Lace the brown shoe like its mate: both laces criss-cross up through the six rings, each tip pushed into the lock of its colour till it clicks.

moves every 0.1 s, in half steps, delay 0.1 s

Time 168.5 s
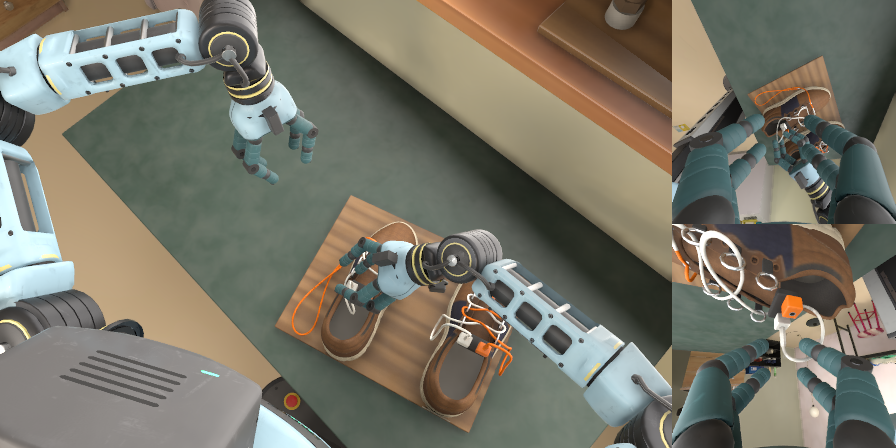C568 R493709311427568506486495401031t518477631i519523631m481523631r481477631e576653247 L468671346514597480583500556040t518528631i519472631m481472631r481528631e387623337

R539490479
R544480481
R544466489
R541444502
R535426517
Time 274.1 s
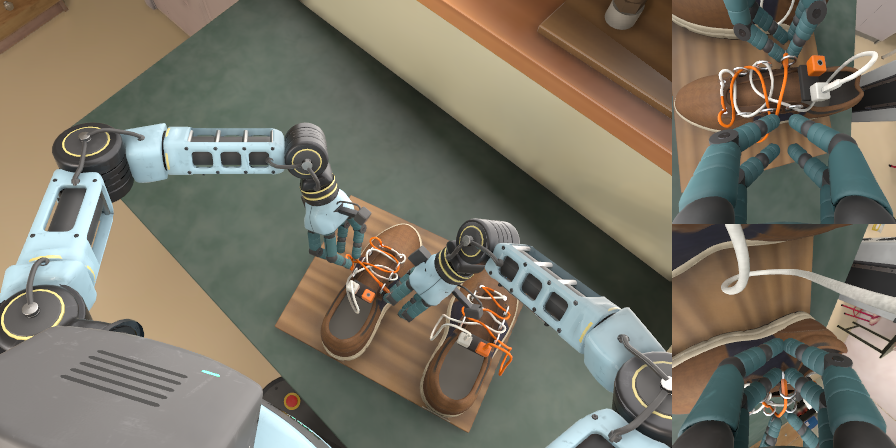C568 R512728306446582481449450430000t519493631i519507631m481508631r481491631e572646256 L488724327522586454441474424008t519512631i519488631m481488631r481512631e401663341

R501498498501498498500
R503498497499494496500
R507496498494486490500
R511494497490476485500
R515490498487468480500
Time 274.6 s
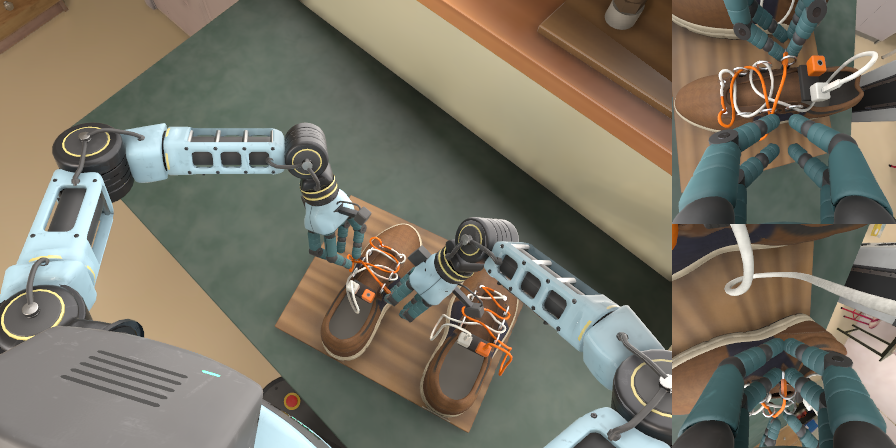C568 R513728306448583479450450429000t519493631i519507631m481508631r481491631e571645257 L488724327522586454441474424008t519512631i519488631m481487631r481512631e401663341

R519488499485462477500
R521486499484460473500
R525484498485460471500
R527482499485462469500 L499496498
R530484497487466472500 L498494499
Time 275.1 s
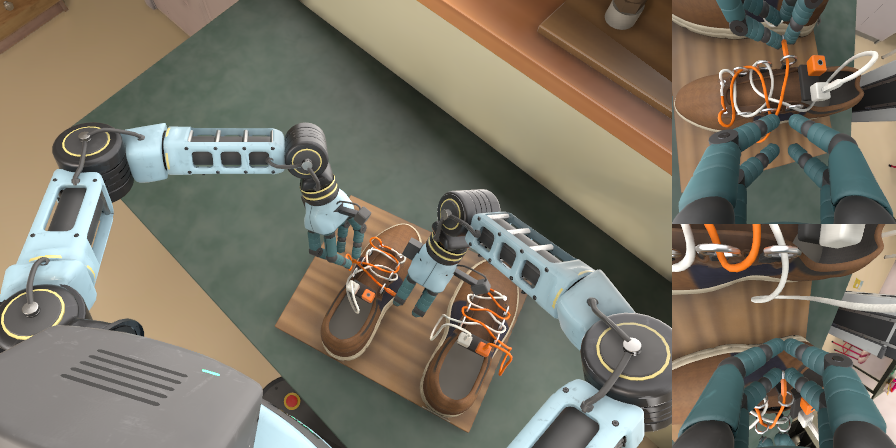C568 R517726306469586460461450423000t519493631i519507631m481508631r481491631e564642266 L488724327522586454441474424008t519512631i519488631m481487631r481512631e401663341

R532484496490472477500 L497486505
R533484492492478481500 L493478511
R536482489498484485500 L490470514
R537474487502488486500 L489466518
R534462488509492490500 L484456523t500504500i500496500m500496500r500504500
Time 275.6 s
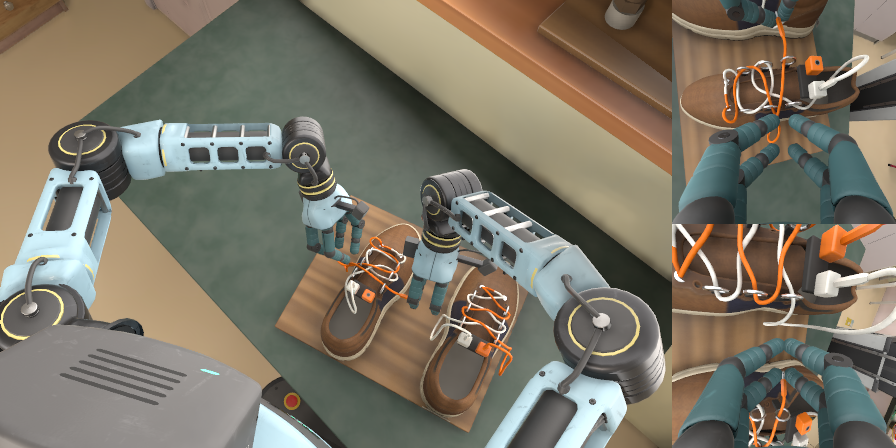C568 R524723305491586450468450420000t519493631i519507631m481508631r481491631e559638271 L487721329522586454441474424008t519512631i519488631m481487631r481512631e400661341

R527450491519494492500 L477440531
R519440491528494497500 L474422537501498498500t500503500m500497500
R514432493535494501500 L471410538501496498500
R510428494538494504500e541442432 L481412524499490496500
R510426494540494504500e538446427 L495424505500482492500
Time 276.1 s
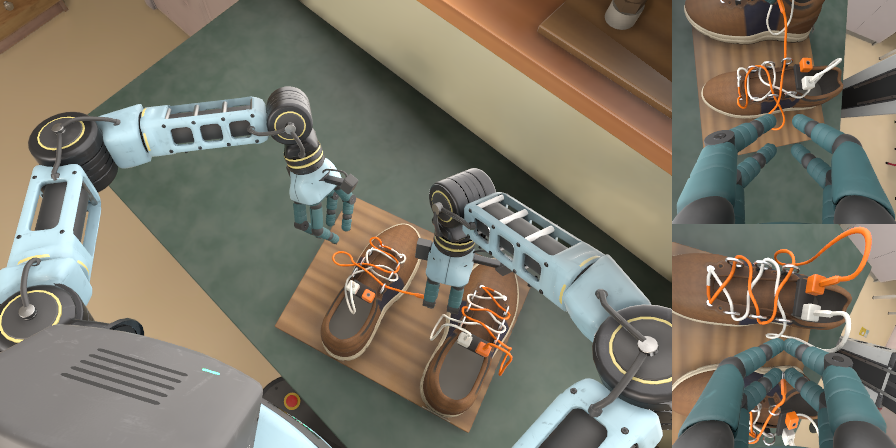C568 R529713303497592462470463412000t519493631i519507631m481508631r481491631e564629264 L483709335523586454441475423016t519516631i519484631m481484631r481516631e396657341

R509428496540494504500 L509436488499474487500
R507428496540494504500 L519446476500470485500e470482494
R507432496540494504500 L522450471498468485500e470480494
R509436496542494505500 L525452467498468485500e475486493
R511446497542494505500 L528452464498468485500e475488493
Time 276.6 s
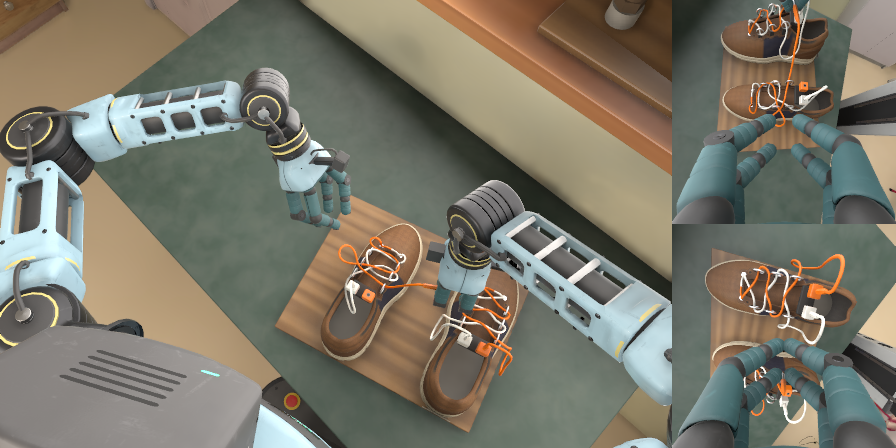C568 R531699304496599489475488404000t519493631i519507631m481508631r481491631e572620248 L485696334537584459453479414016t519516631i519484631m481484631r481516631e390652340

R513456497544494505500 L531454461498468485500
R515464498545492503500 L539458454498468485500
R515466498547492504500 L552462443498468483500
R515466500547492504500 L565464434500468484500
R513468499547494504500 L575468427500468484500
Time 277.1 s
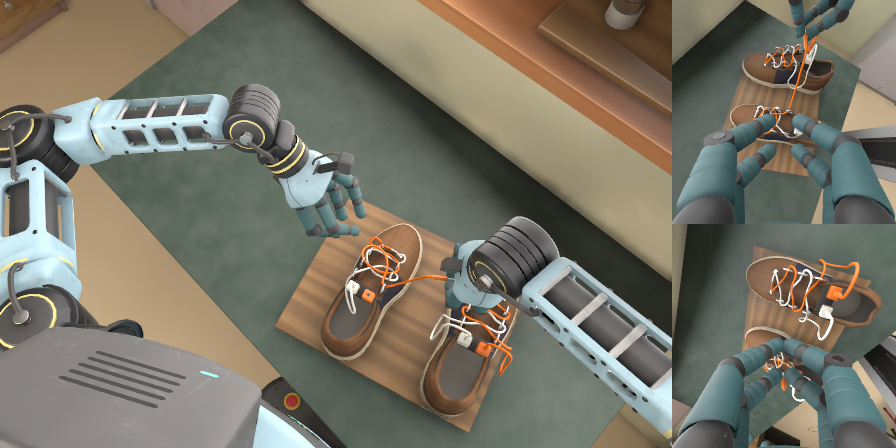C568 R534690304493598520479518404000t519493631i519507631m481508631r481491631e578620230 L492687327553579468471482406016t519516631i519484631m481484631r481516631e387650340

R513470499542494505500 L578468423498468483500
R511474499536494503500 L579470421498468483500
R506480500528496503500 L570472430498472485500
R502488499 L557476443499476487500
L537484460498484491500
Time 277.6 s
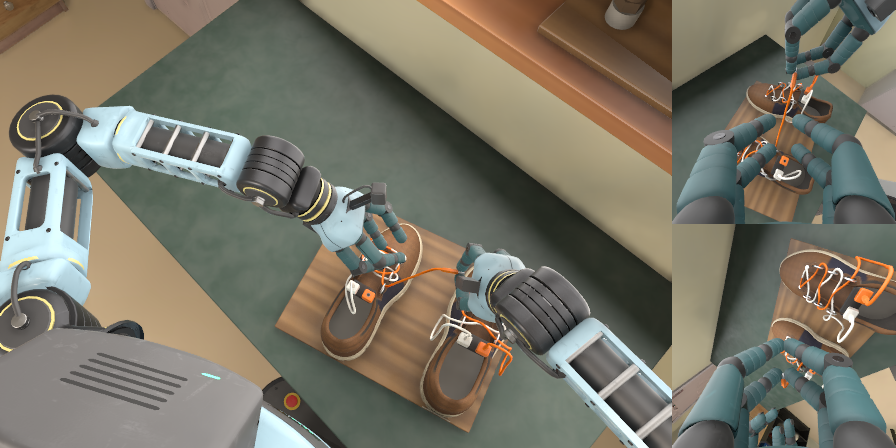C568 R537684305489589545482543411000t519493631i519507631m481508631r481491631e580627214 L508681313566573481491483402016t519516631i519484631m481484631r481516631e398648343

L518490478
R498498499
hold
L499498498
hold
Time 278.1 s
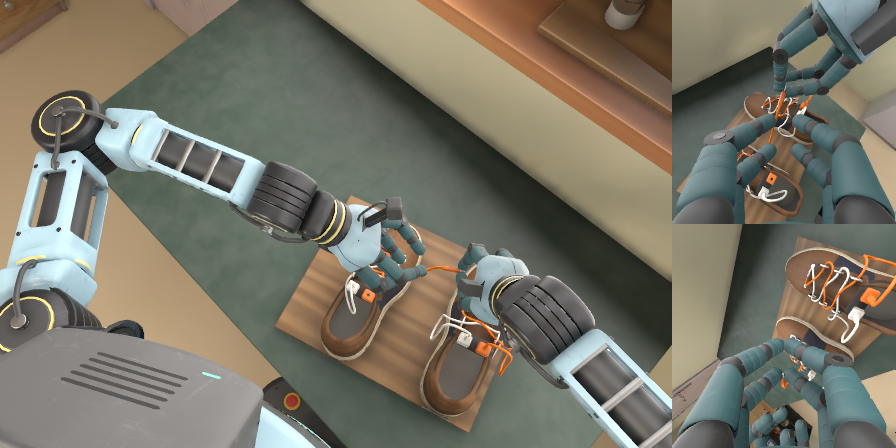C568 R537684305489587548482546413000t519493631i519507631m481508631r481491631e580629212 L513679308570570486497483402016t519516631i519484631m481484631r481516631e403648344

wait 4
R496498499 L496500499
R496498501
L496500499
hold
hold
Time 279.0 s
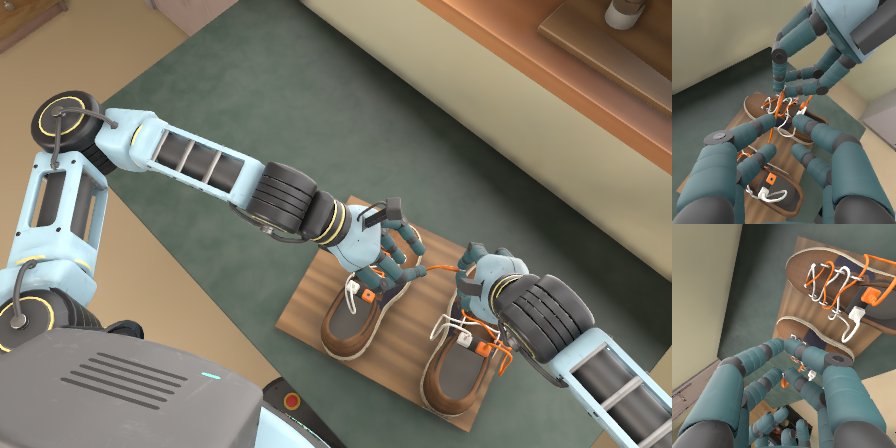C568 R537684305489587548482546413000t519493631i519507631m481508631r481491631e580628212 L512679308570570486497483402016t519516631i519484631m481484631r481516631e403648344

hold
R497500497 L506508502500508494500
L513520506500516485500
L524534511498530477500
L532544513496536470500
L534542511497532472500e500542494
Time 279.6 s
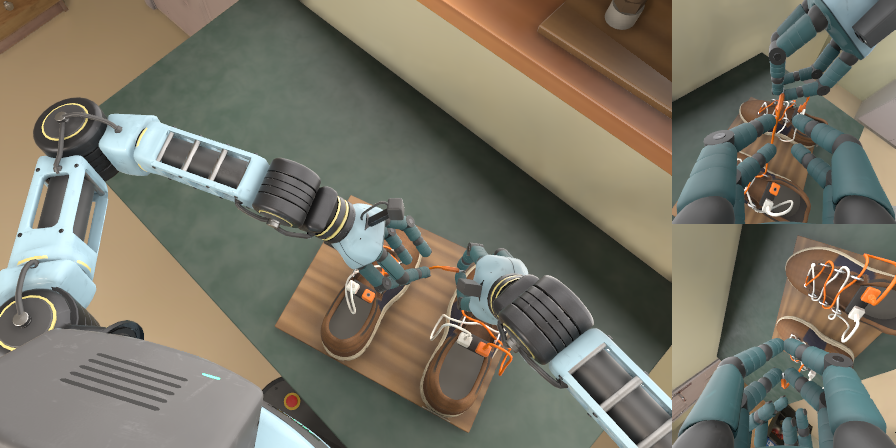C568 R537684305489587548482546413000t519493631i519507631m481508631r481491631e580628212 L515682308573564477485483403016t519516631i519484631m481484631r481516631e402651343

L531536506497522479500
L523524500499512487500
R499498498 L516516496t500495500i500505500m500505500r500494500
hold
Lt500495500i500505500m500505500r500494500
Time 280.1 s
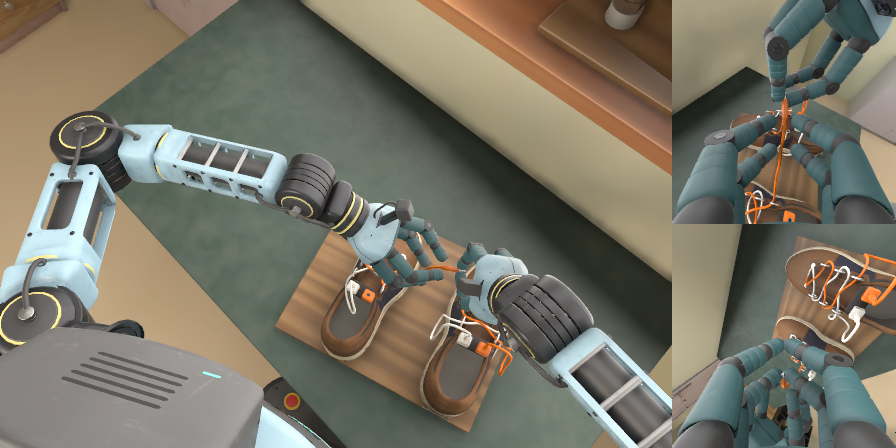C568 R537684305489587548482546413000t519493631i519507631m481508631r481491631e580628212 L521688309576555467471483406012t519514631i519486631m481486631r481514631e404658342

Lt500495500i500505500m500505500r500494500
Lt500495500i500505500m500505500r500494500
Lt500495500i500505500m500505500r500494500
Lt500499500i500501500m500506500r500494500
Lt500500499m500507499r500493499
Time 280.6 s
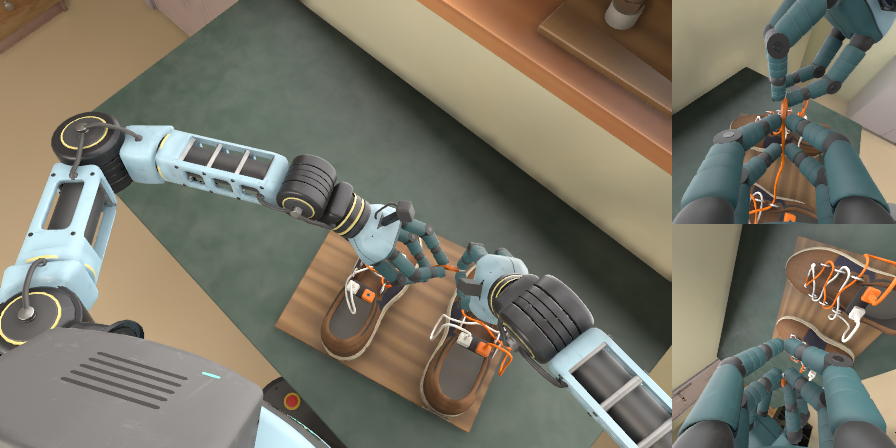C568 R537684305489587548482546413000t519493631i519507631m481508631r481491631e580628212 L521688309576555467471483406002t519508632i519490632m481491632r481508632e404658342

Li500500499m500508499r500493499
Lt500496499i500505498m500507497r500493497
Lt500492497i500510496m500512494r500488494
hold
hold
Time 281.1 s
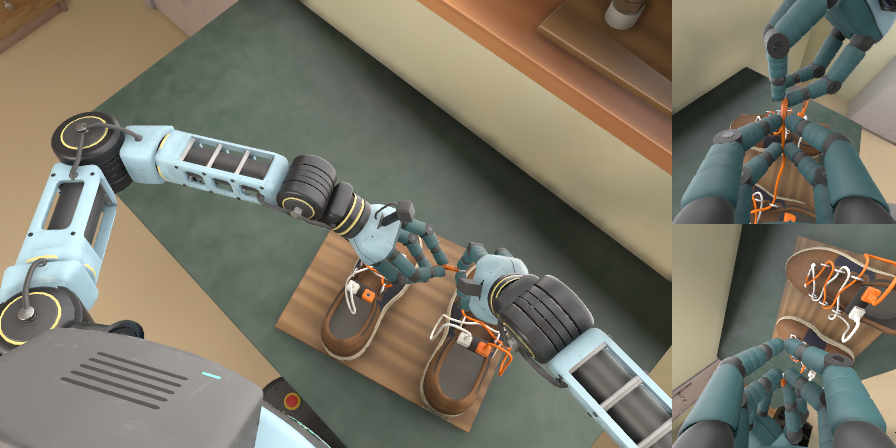C568 R537684305489587548482546413000t519493631i519507631m481508631r481491631e580629212 L521688309576555467471483406001t519508631i519491631m481491633r481507633e404658342

Rt500499499i500500499m500499499r500501499 Lr500488494
Rt500491500i500508500m500508500r500493500 Li500510496
Rt500482501i500518501m500517501r500485501 Lt500493497m500513494r500487494
Rt500481501i500520501m500519501r500483501
Rm500514500r500487500 Li500511496
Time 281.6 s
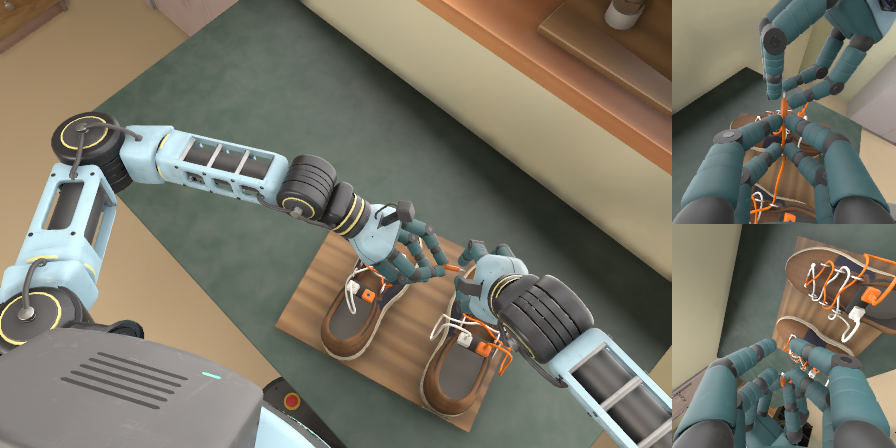C568 R537684305489587548482546413020t519481631i519517631m481517631r481482631e580628212 L521688309576555467471483406000t519508631i519491631m481491633r481507633e404658342

Lr500486494
Lt500492497i500511495m500514494r500486493
Lr500485493
Li500512495m500514493
Lm500515493
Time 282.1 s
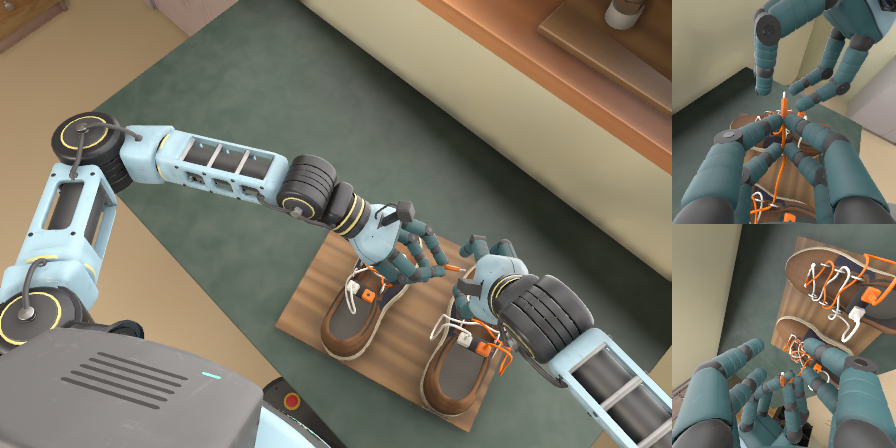C568 R537684305489587548482546413040t519472631i519528631m481528631r481472631e580628212 L521688309576555467471483406000t519508631i519491631m481491633r481507633e404658342

R498498499
R499494498 Lt500491496i500513494r500484492
R501484498 L499498498m500516493
R503472497 L501494498m500516492
R505460497 L503488497i500514494r500483492
R507452498498498499500 L505482497t500490496m500517492
R506454500491496502500 L507480496i500514493r500483491
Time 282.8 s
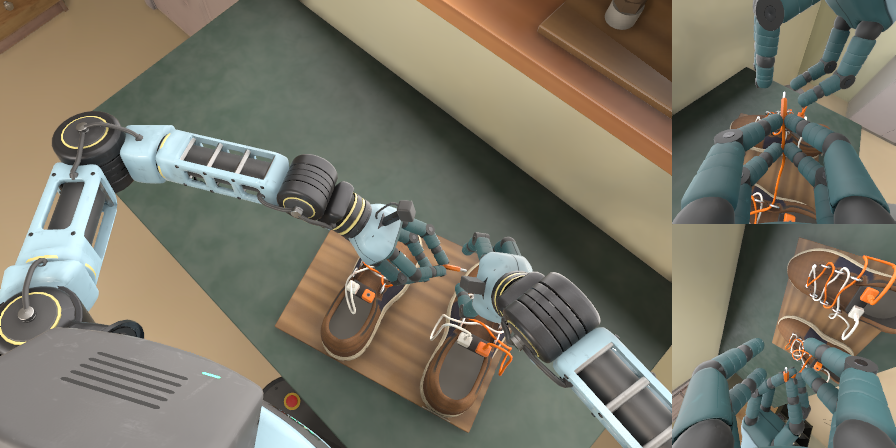C568 R537680305489587548482546413040t519472631i519528631m481528631r481472631e580628211 L522688309576555467471483406000t519508631i519491631m481491632r481507633e404658342

R506462502481492503500e493468525 L507480498t500490495i500515493r500482491
R505474503467488506500e492458547 L502486499m500518491
R502484507457484507500 L494498500498498501500
R500492508450482510500 L481514503493496504500
R498496508450480510500 L465530505487494509500t500489495i500516493r500481490
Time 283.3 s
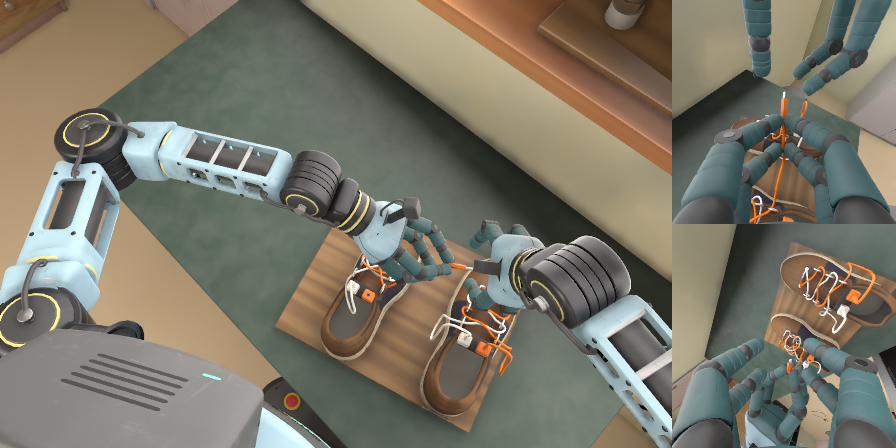C568 R539674305484593534486532406040t519472631i519528631m481528631r481472631e579622217 L523685309576555467471483406000t519508631i519492631m481491632r481507633e406657343

R497498505454482509500 L455540505485494510500i500516492m500519490
R495498505465486507500 L451546504484494512500
R496498501476490504500 L451546504479490517500r500480490
L454542502471486523500i500517492m500520490
L459534499460482533500t500488494r500480489
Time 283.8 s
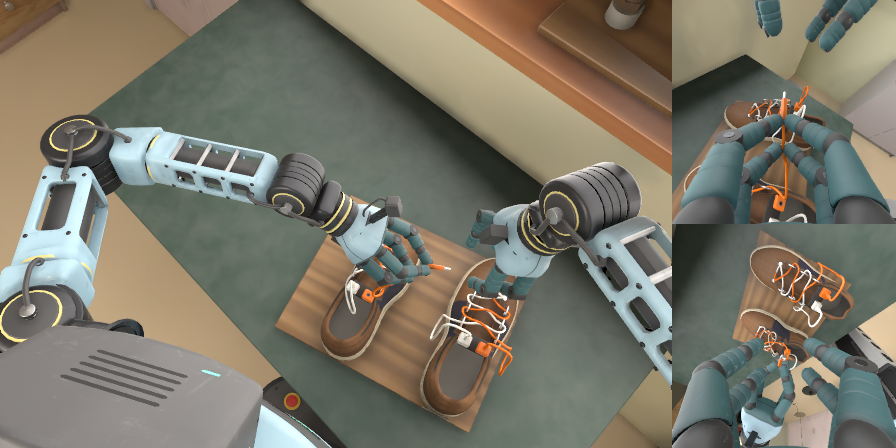C568 R539673306476597504496503400040t519472631i519528631m481528631r481472631e577618231 L515692310574557464477472407000t519508631i519492631m481491632r481507633e399659341

L468522498448476540500
L474514497438472548500
L478508498432468554500
L480504497429468556500
L482502497427466557500e519496505
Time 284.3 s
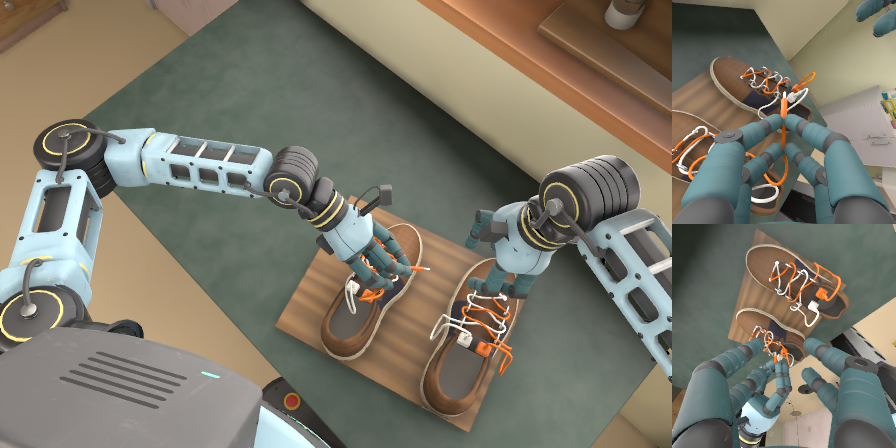C568 R539673306476597501498501400040t519472631i519528631m481528631r481472631e576618232 L508698310563562454505438422000t519507631i519492631m481492632r481507633e397660341

L482502497429464558500
L484502498431460556500
L485502494437456558500
L484502490445450558500
L485504486453444562500
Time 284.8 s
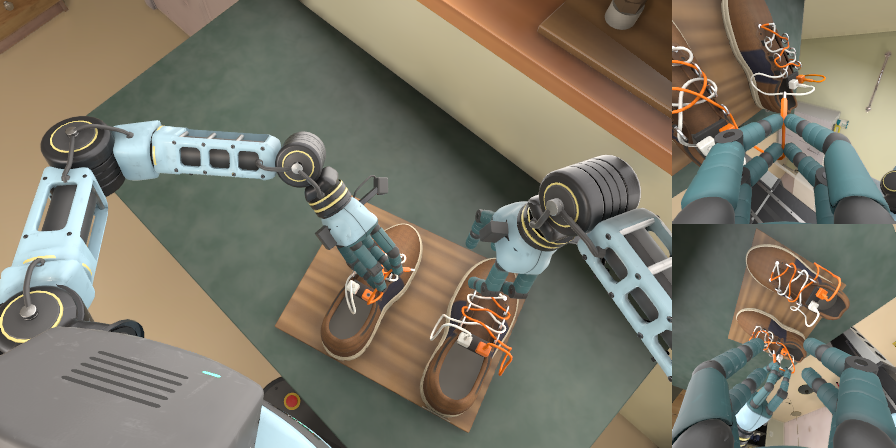C568 R539673306476597501498501400040t519472631i519528631m481528631r481472631e576618232 L505698310553560439550421465000t519507631i519492631m481492632r481507633e399659341

L486504484456440563500
L488504482460438564500
L488506484460436564500
L490508485460436564500e506456508
L489510487460436566500e513458507
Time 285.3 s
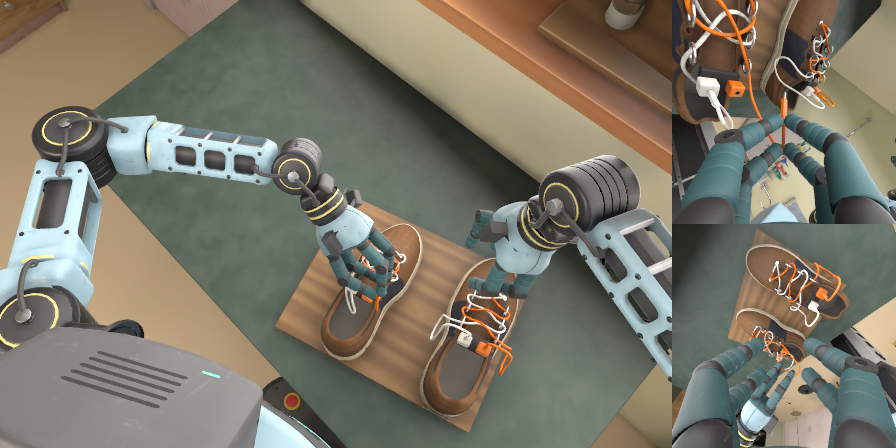C568 R539673306476597501497501400040t519472631i519528631m481528631r481472631e576618232 L502699307550564442584447514000t519507631i519492631m481492632r481507633e399654342

L490512489463440563500
L492514492466444557500
L493516494474456545500
L493518494482470530500
L495516497489484518500
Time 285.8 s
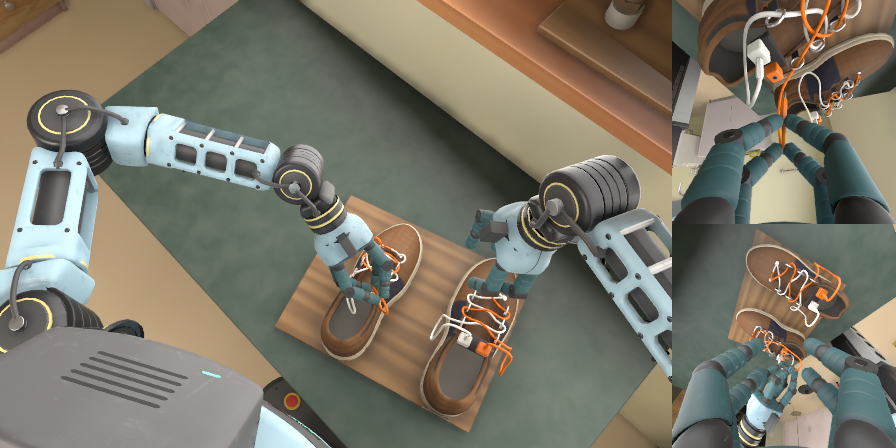C568 R539673306476597501497501400040t519472631i519528631m481528631r481472631e576618232 L501702305546570445582491557000t519507631i519492631m481492632r481507632e401647343

L497514497
hold
hold
hold
hold
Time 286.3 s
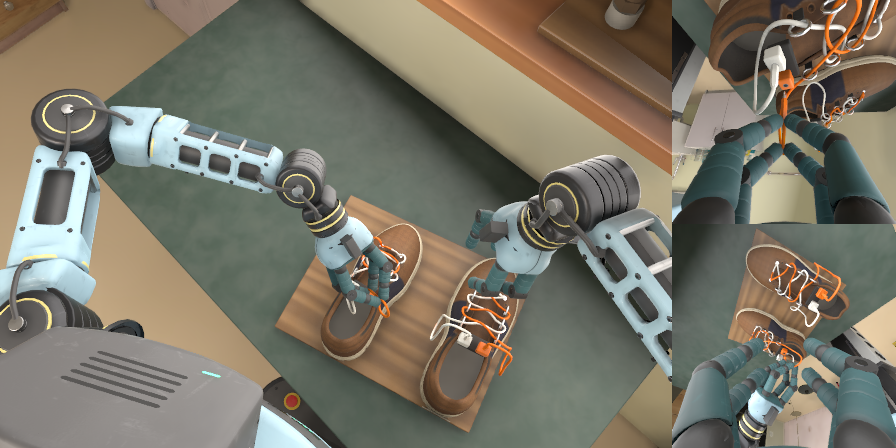C568 R539673306476597501497501400040t519472631i519528631m481528631r481472631e576618232 L500705305544571445578501563000t519507631i519492631m481492632r481507632e402647344

L498500499
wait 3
L500502500501500502500
L500504500501500504500
L502506501500500506500
L500506500
L500506500499500504500
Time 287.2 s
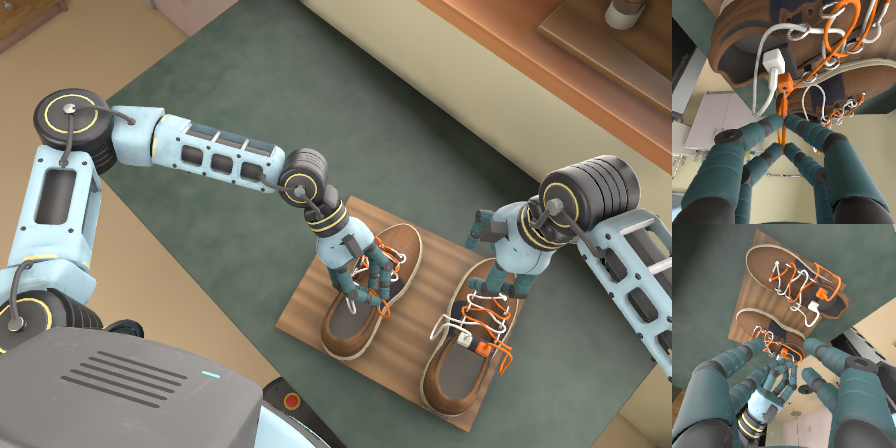C568 R539673306476597501497501400040t519472631i519528631m481528631r481472631e576618232 L501706305543572445578502563000t519507631i519492631m481492632r481507632e403647344

L498506499
L498508499
L498508499
hold
hold
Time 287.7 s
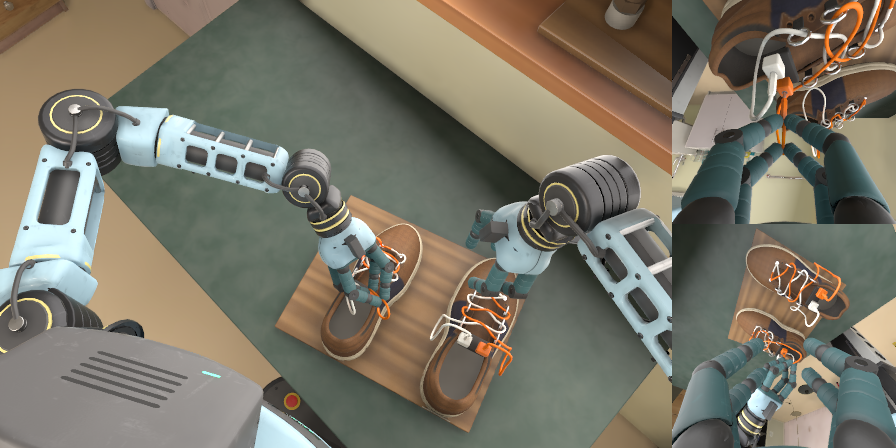C568 R539673306476597501498501400040t519472631i519528631m481528631r481472631e576618232 L501707306541572444578503563000t519507631i519492631m481492632r481507632e404648344

hold
hold
L499506498t500485493i500522489m500524487r500475486
L499508498t500485492i500523488m500525486r500474485
L499512496i500523487
L499514496
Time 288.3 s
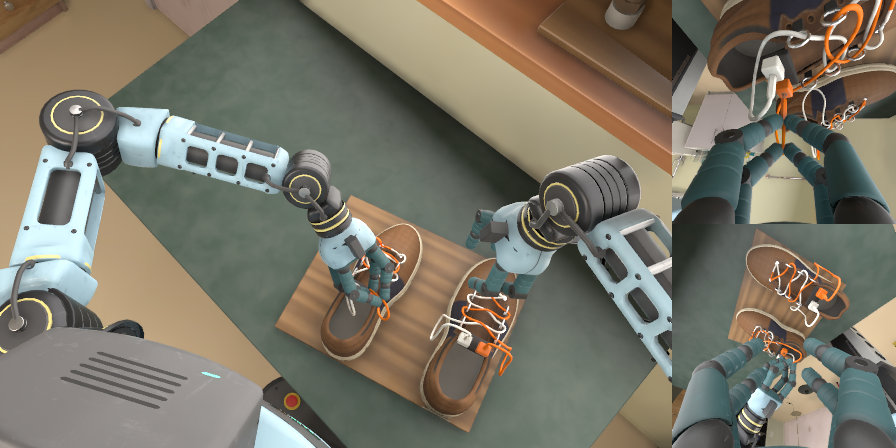C568 R539673306476597501497501400040t519472631i519528631m481528631r481472631e576618232 L501708306542572445578503563000t518507631i519492631m481492632r481507632e404648344

L499516496m500524486
L499516498
L499514498
hold
L499508498
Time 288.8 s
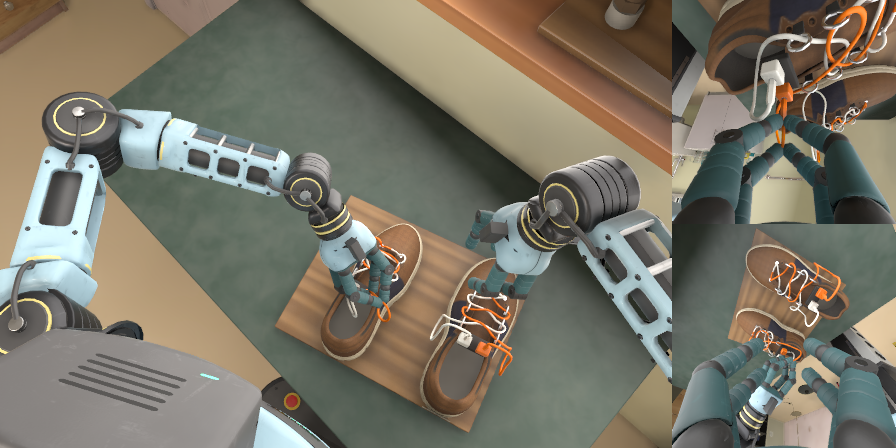C568 R539673306476597501497501400040t519472631i519528631m481528631r481472631e576618232 L501709305542572445578503563000t518507630i519492631m481493632r481505632e405649344

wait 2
L499504498
L499502498i500522488
L499500498t500493496i500514492m500515491r500485491
Lt500506499i500498498m500497497r500503497
L499500498t500515500i500487500m500485499r500516499
L498498499t500516501i500484501m500483500r500518500
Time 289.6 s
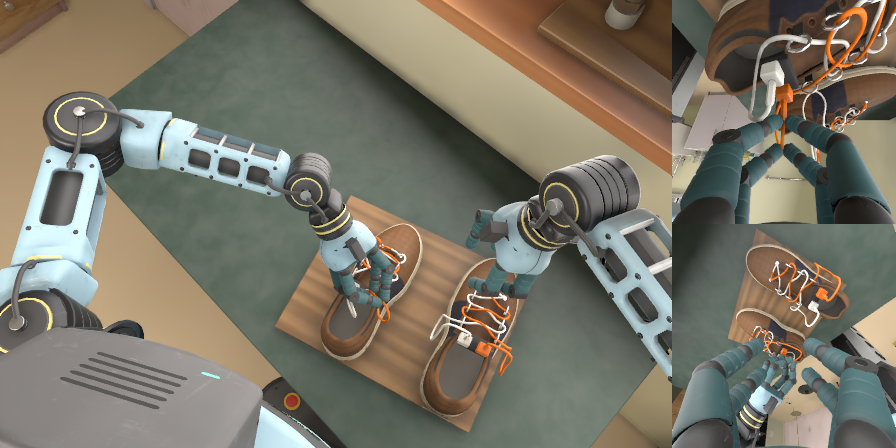C568 R539673306476597501497501400040t519472631i519528631m481528631r481472631e576618232 L501710305541572445578503563003t518510630i519491630m481491631r481508631e405649344

L496498499i500486501r500516500
L496498501i500493501m500494501r500507500
L493498504t500501500i500498500
L492498506
L492500508
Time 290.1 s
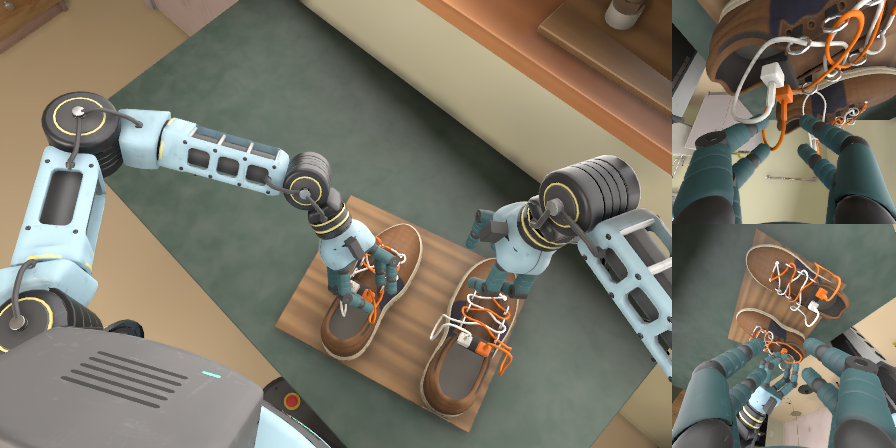C568 R539673306476597501498501400040t519472631i519528631m481528631r481472631e576618232 L501709306541572444578503563031t518523631i519476631m481477631r481524631e404649344

L492500508
L492500506
L493498504
hold
hold
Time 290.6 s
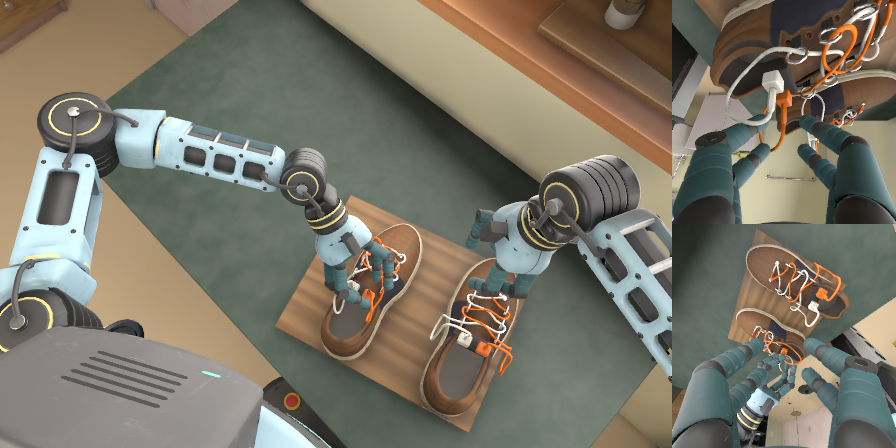C568 R539673306476597501497501400040t519472631i519528631m481528631r481472631e576618232 L499709308541572444578503563031t518523631i519476631m481477632r481524631e403649343

L498500499
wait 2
Rt500499500i500501500m500501500r500499500 L498498499
Rt500487500i500513500m500513500r500487500 L496492501
Rt500485500i500515500m500515500r500485500 L495486503
L492472508
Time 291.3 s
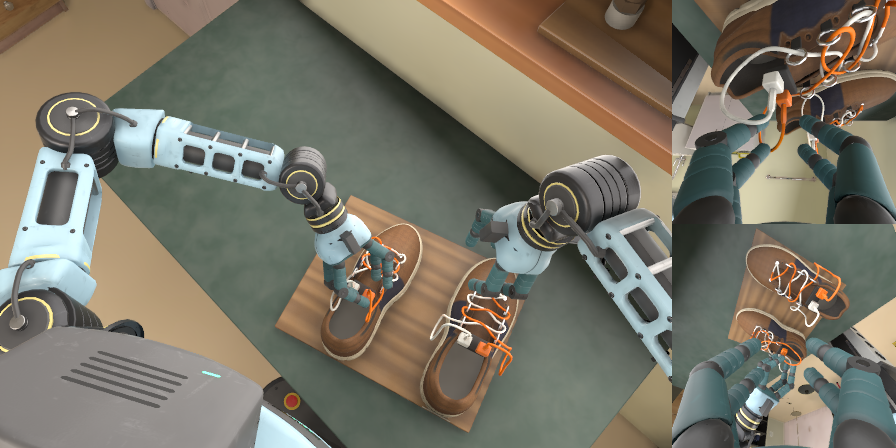C568 R539673306476597501497501400052t519465632i519534631m481533631r481467631e576618232 L499709308541572444578503563031t518523631i519477631m481477632r481524631e402649343

L486460513
L482448520
L481438526
L478428536
L474420543t500506500i500494500m500494499r500506500
